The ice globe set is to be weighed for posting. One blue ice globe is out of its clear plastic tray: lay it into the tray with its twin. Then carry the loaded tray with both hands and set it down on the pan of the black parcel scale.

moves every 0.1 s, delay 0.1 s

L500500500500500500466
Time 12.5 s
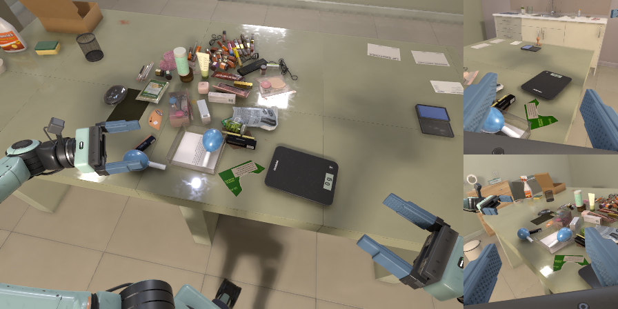C556 R562607293427507568569507572094e564563204 L446621343597507522521516403094e395592260

L500500501499499500500
L500500502498497500500
L501500503495494500500
L502500505493491501500
L502501507490487501500
L502501509487484501500
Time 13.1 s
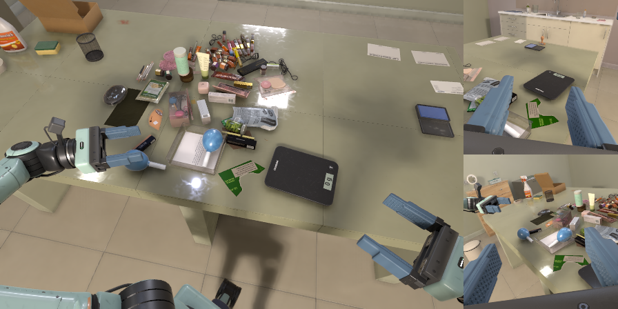C556 R562607293427507568569507572094e564563204 L446621344596508526525512404060e396590258

L502502510486482502500
L502503511485480502500
L502504511485480502500
L502504510485479502500
L502505510485479503500
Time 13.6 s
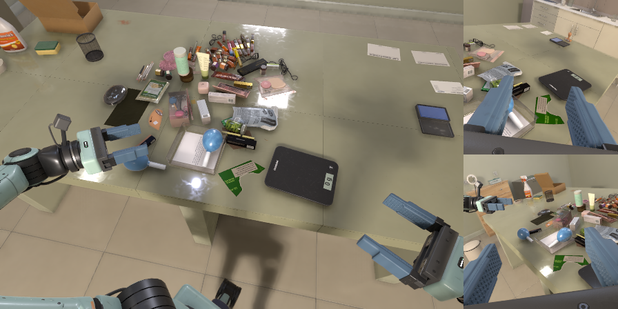C556 R562607293427507568569507572094e564563204 L447622347587517546547496412060e403582253

L501506510485479503500
L501507509485479503500
L500507509486479503500
L500508508486479504500
L499509508487479504500
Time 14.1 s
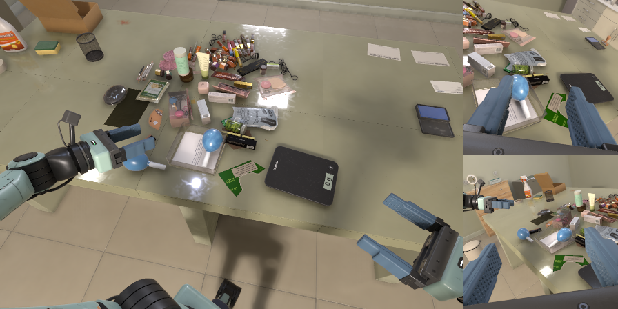C556 R562607293427507568569507572094e564563204 L448624351571531564570483431060e414573247

L499510508487478505500
L498510508488478505500
L498511507488478505500
L498512506489478505500
L498513506489478505500
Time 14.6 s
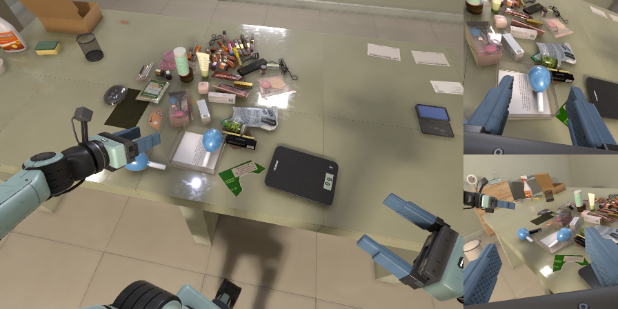C556 R562607293427507568569507572094e564563204 L447628354548546574588478457060e425567244

L498513505490478505500
L497514505491479506500
L497514505492479506500
L497515504493480506500
L497514504494480505500
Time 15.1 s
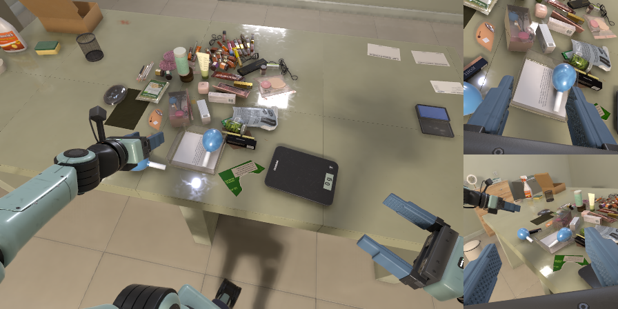C556 R562607293427507568569507572094e564563204 L446633357522559577597480487060e437562246

L497515503494482505500
L497514503495482505500
L497515503496483504500
L497514503497484504500
L497514502497485503500
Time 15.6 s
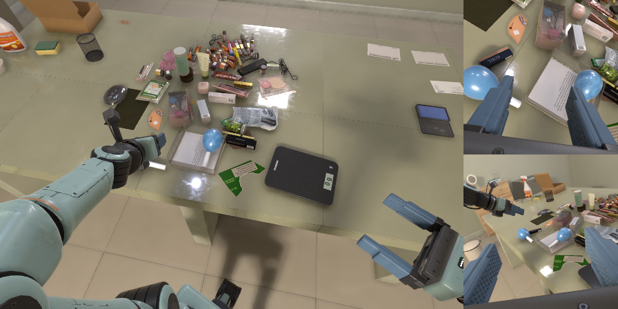C556 R562607293427507568569507572094e564563204 L445638358498566575598487513060e452558252

L497514502498485503500
L497515502498484503500e534500520
L497515502498483503500e532501522
L496516502498482503500e529502524
L497518503499481503500e518503526
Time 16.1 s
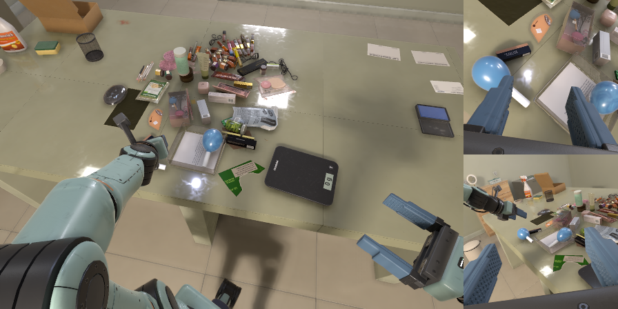C556 R562607293427507568569507572094e564563204 L444644359480568571594492534060e464558259

L496520503499480502500
L496521503499479501500
L496521503499477500500
L497522503499477500500
L497521503499476499500
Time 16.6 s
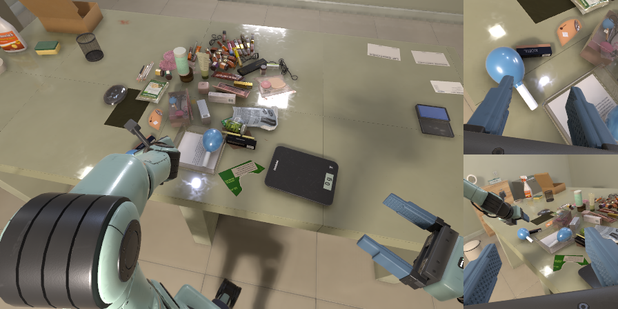C556 R562607293427507568569507572094e564563204 L442651360460568562581495558060e466559270

L497520503499477498500
L498517503498478497500
L499515504498479497500
L499514504497480497500
L499514504497479496500e449536544
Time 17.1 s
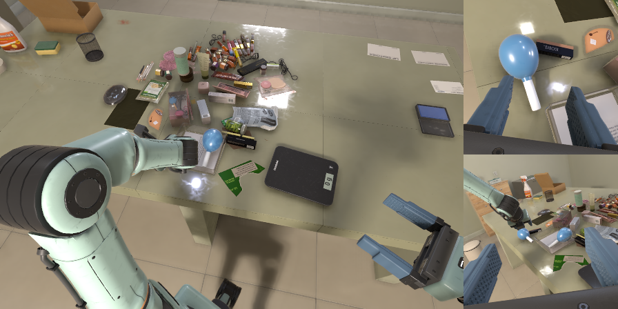C556 R562607293427507568569507572094e564563204 L442659362446570546560494580060e450564287

L500514504496479496500
L500513505495477495500
L501512505494478495500
L501511505494480495500
L502508503495484496500
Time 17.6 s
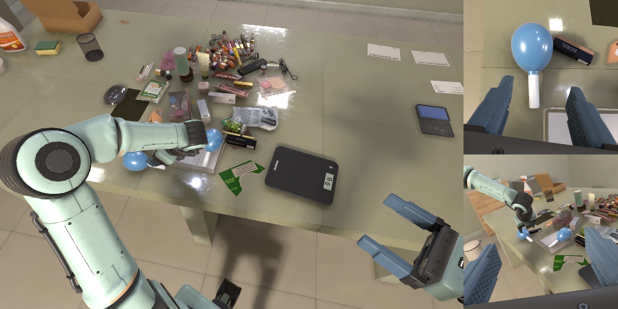C556 R562607293427507568569507572094e564563204 L442664363440576525534496594060e434578303

L502506502496488497500
L501503502498492498500
hold
hold
hold
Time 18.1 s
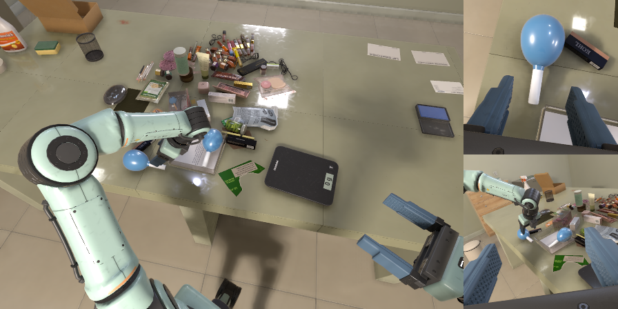C556 R562607293427507568569507572094e564563204 L442666365440579511518500598060e432585309

hold
L498504500500500500482
L495508500
L490517499
L485525499
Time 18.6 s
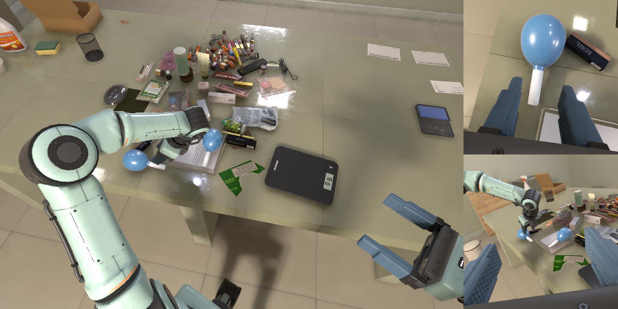C556 R562607293427507568569507572094e564563204 L441667365440579511518500598042e432585310

L481532500500499500500e487517508
L480535501e485520510
L482534501
L485530502
L489523501
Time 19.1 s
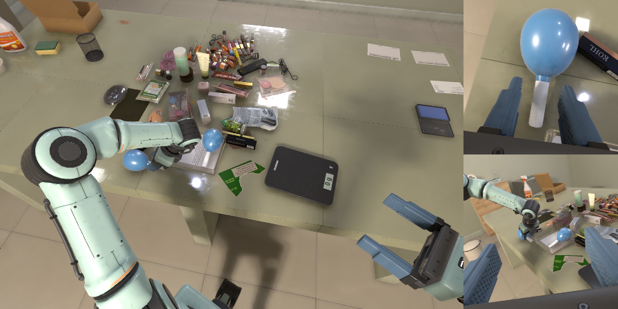C556 R562607293427507568569507572094e564564204 L435679365440579510517500599042e428591312

L492517501
hold
hold
hold
L500501500500500500471
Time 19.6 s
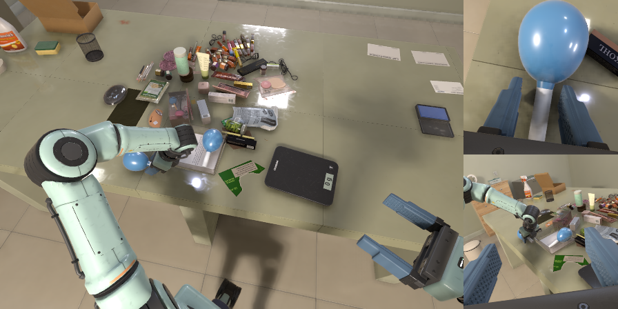C556 R562607293427507568569507572094e564563204 L432685365440579510517500599042e426595314

hold
hold
L500500500
hold
L500500500500500500496
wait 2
R499502503499500500466 L500494500
R497504507497501499500 L500487500
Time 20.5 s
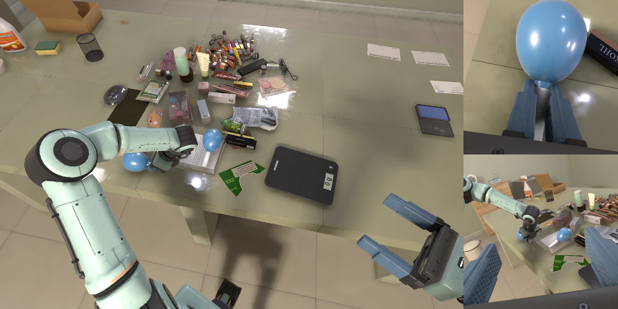C556 R562607293427507568569507572094e564563204 L432685365440579510517500599016e426595314

R493509514495502498500 L500473500
R490513521492503497500 L500461500500501500500
R485519530489504495500 L503457502500506501500e509471478
R482523537487506494500 L507459505500513501500e509471477
R479526543485508493500 L510470507500519501500
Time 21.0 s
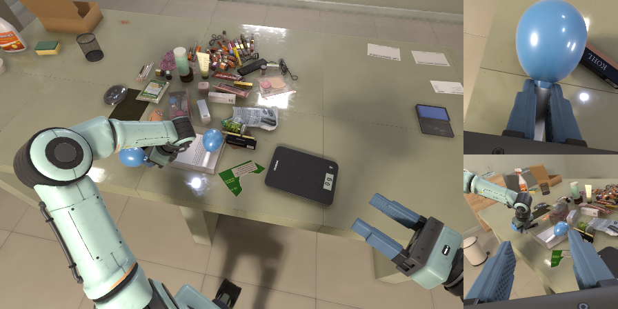C556 R559610299429514569571510570060e565564205 L432675365441580511518500598016e428587310

R477527546485510492500 L512480508500523501500
R476527547486512491500 L514490509500525501500
R475526547487513490500 L515495509500525501500
R474525546488514490500 L515498509500526500500
R473524545490515490500 L515499509500526500500
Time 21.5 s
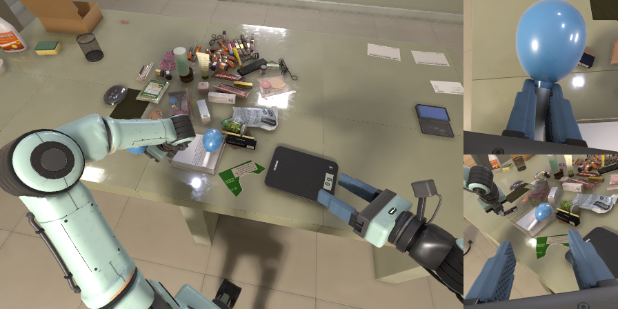C556 R551621316441534573580514559060e567564211 L437667368446579528545500589016e431579302

R473522544491516490500 L515500508500526500500
R473521542493516490500 L515500508500526500500e505489487
R473519541494517490500 L515500508500526501500e506490487
R472519539495518490500 L516500508500526500500e506490488
R471518537496518491500 L516501508500526500500e509489488
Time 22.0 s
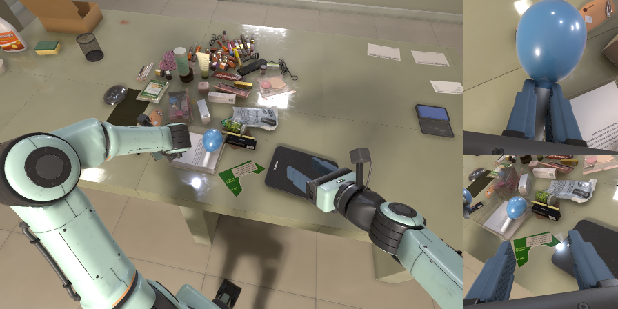C556 R540630333461550577591509540060e568566221 L442667372459579544573500568016e433574297

R470518535497519492500 L517500508500526500500
R470519533498519493500 L516501507500526500500
R468520531499519493500 L517500507501526500500
R466520529500520494500 L516500506501526500500
R464522527500520495500 L517500506500525500500
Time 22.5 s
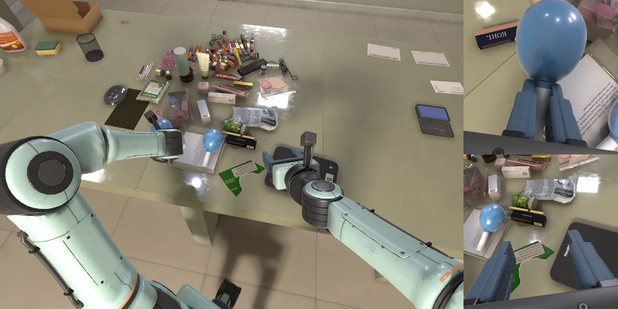C556 R529637347486557581599501516060e565570239 L448668375477580556592500539016e437570293

R462524525501520497500 L517500506500525500500
R461527522501520498500 L517500506500525500500
R460530518501518500500 L516500506501526500500e494502499
R460531514501516501500 L516500506501525500500e491504501
R464530510500513502500 L514500506501523500500
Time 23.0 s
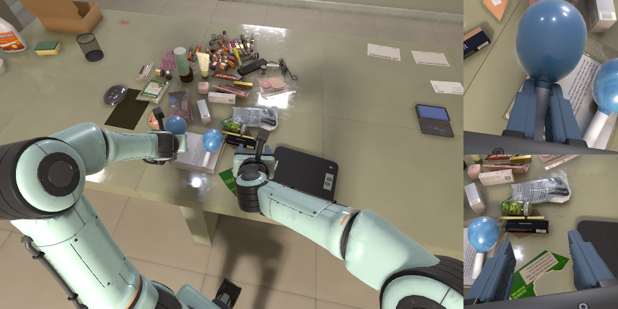C556 R514647356510557582599496490060e553578260 L455668377497580560600500505016e440569291

R470527506500510503500 L513500505500520500500
R478521503500507503500 L511500504500516500500
R485515502500505502500 L508499503501512500500
R491508501 L505498502501508500500
hold
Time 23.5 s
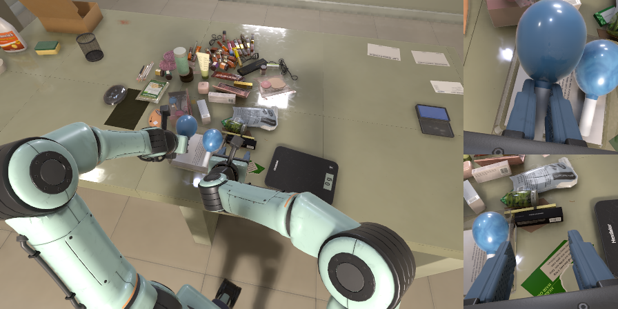C556 R503656359520557580597500477060e542586271 L460669379512580559598500479016e436570292

L501498501
hold
hold
hold
hold
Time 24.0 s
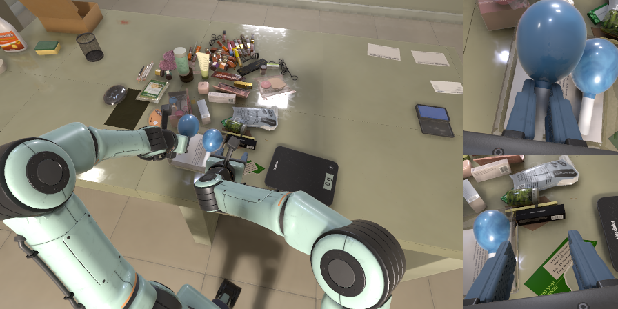C556 R502657359520557579597500475060e540587272 L460668379515579559597500476016e435571292

L500504500
L500511500e493507507
L500523500e476519514
L500531501e461531519
L500533501e456538520
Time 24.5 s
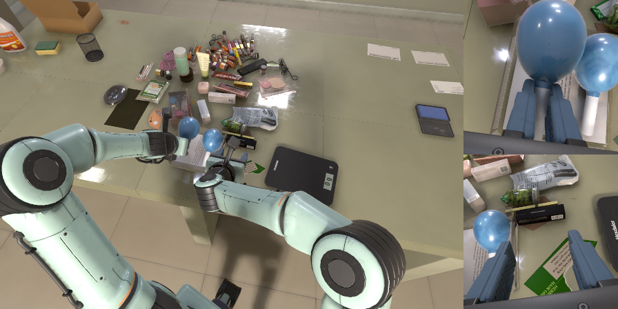C556 R502657359520557579597500475060e540587272 L460673379515580559597500476016e433573294

L501530502
L501523501
L502517501
L500510500
hold
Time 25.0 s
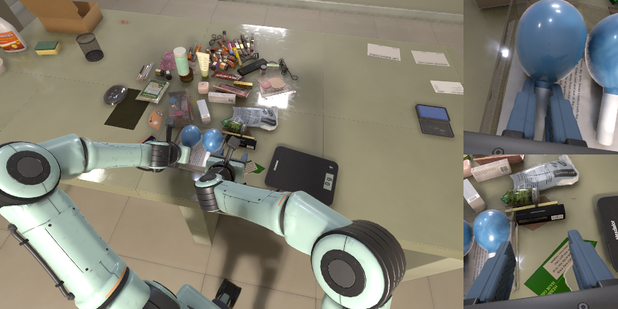C556 R502657359520557579597500475060e541587272 L460683379515579559597500476016e419585300

hold
hold
L500500500500499500500
hold
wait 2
L500501500500500500514
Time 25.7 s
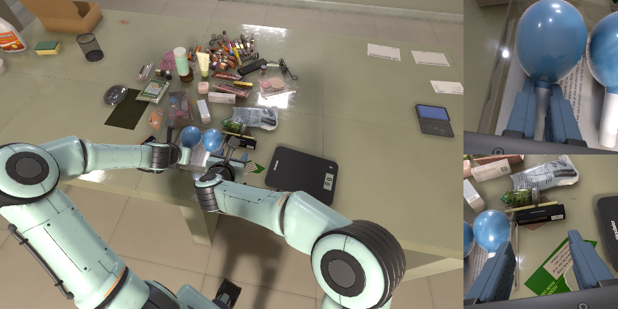C556 R502657359520557579597500475060e540587272 L460684379514579559597500476016e418587301

hold
hold
hold
R500501500500500500470 L500499500
R499502501 L500495499
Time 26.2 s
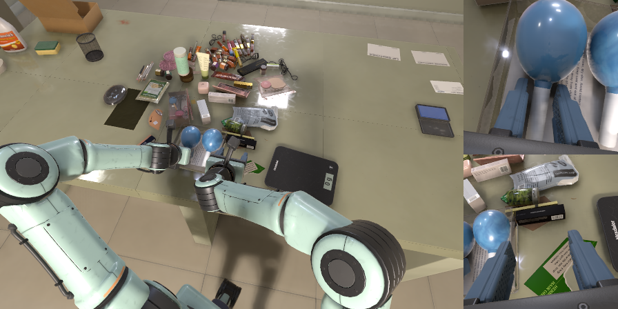C556 R502657359520557579597500475059e541587272 L460684379515579559597500476030e417587301

R497504503 L499489497
R493507507 L498479492
R490510510 L495470489501500500500
R485515514 L490468491506500498500
R482519517 L485471496512500497500
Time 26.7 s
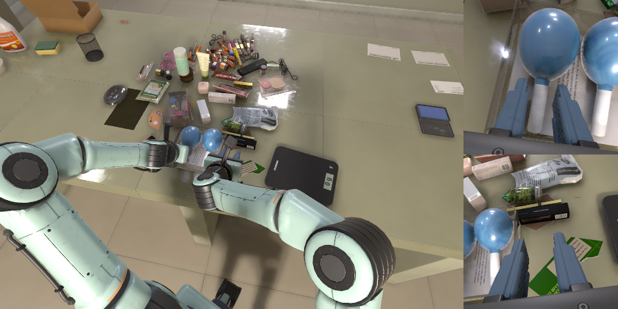C556 R500660362520557579597500475030e539589273 L459677377515579560597500476030e422580297

R479522520 L480479503517500495500
R477523521500499500500 L477486510521500495500
R480520519 L478491513521500495500
R483517516 L481495513519500495500
R488512511 L486498510514500496500
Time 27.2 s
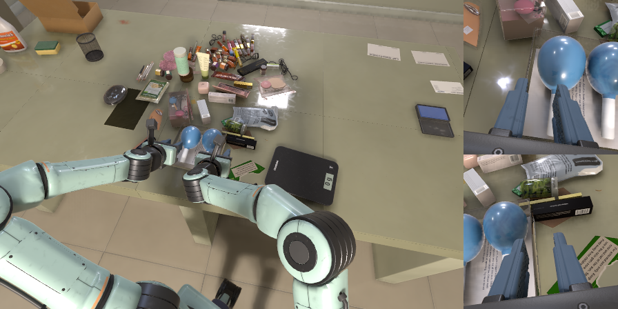C556 R492668369520557579597500476030e532598279 L452670379519563576597500476030e404590287

R491509508 L490500507510500497500
hold
hold
hold
hold
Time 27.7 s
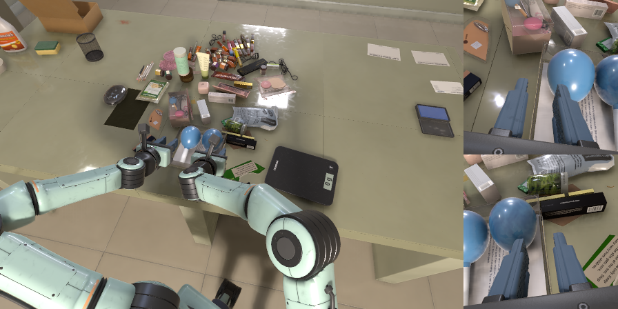C556 R489671371520557580597500476030e528602281 L449670381521553582597500476030e393604283

hold
R501504501500500500490 L500503501500500500490
R501508503500501500500 L501508503
R502516505 L501515506
R502522507 L501522508500501500500
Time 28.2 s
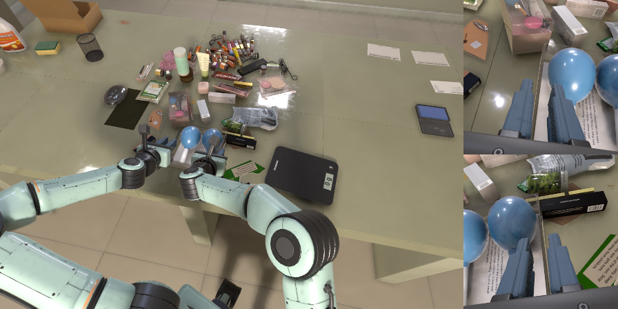C556 R489672372520557579597500476020e528603282 L449671381521553582597500476020e393605284

R502526507 L502526508
R502525506 L502526507
R501521505 L502521505
R501515503 L501516504
R500510502 L501510502
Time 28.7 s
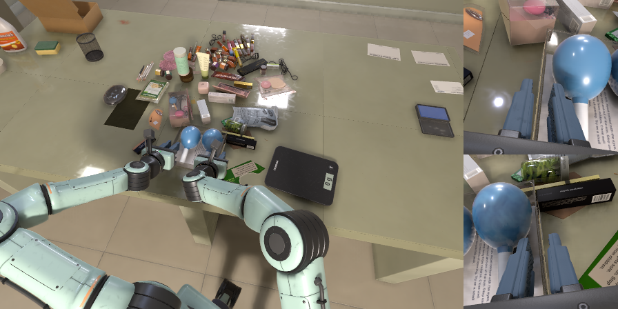C556 R490681374520557579597500475020e526609284 L450680384521553582597500475020e391614288

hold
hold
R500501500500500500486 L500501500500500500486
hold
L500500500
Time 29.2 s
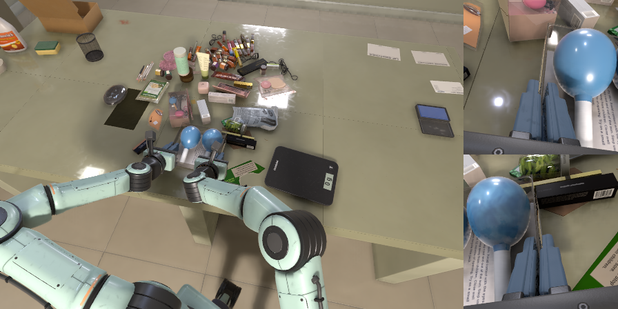C556 R490682375520557579597500475006e526610285 L450682385521553582597500475006e390617289

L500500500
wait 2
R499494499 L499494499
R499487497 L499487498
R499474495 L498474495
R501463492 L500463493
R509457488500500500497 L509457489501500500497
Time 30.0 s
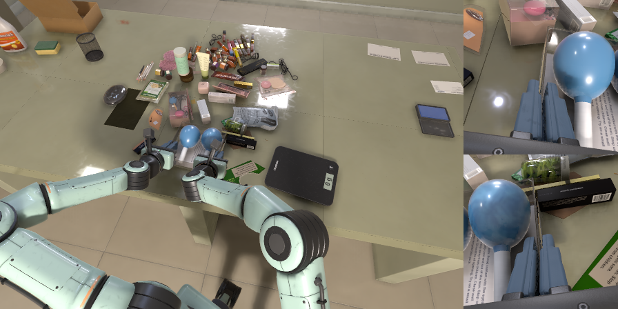C556 R490678374521557579597500475008e526609284 L449678384521553582597500475008e391613288

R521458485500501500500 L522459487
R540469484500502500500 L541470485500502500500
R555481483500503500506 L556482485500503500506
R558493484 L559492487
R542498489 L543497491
